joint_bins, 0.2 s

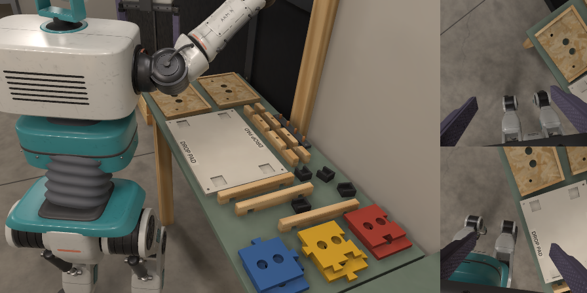R joints 135 45 -89 124 -45 98 -96, 265 -152 292, 0 0 -100, 0 -100 0, 128. L joints 127 17 -98 82 -56 98 -116, 438 55 302, 0 0 -100, 0 -100 0, 128. Torso joints 318. Base. Camera -726 -378 707, 80 1 -60, 5 -100 5

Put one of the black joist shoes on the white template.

128 129 128 128 128 128 128 255 128 128 128 128 128 128 128 255 128 133 127 107
